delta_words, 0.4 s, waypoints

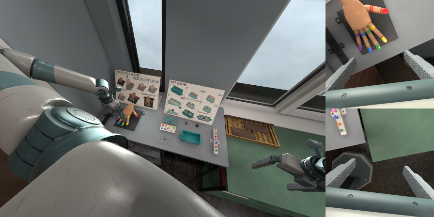R 488 570 60, 1 100 1, 82 0 -58, 128. L -319 635 427, 0 100 0, 84 0 -55, 128. Base. Head 35 52. Camera 814, 0 79 61, 100 0 0

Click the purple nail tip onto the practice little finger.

done
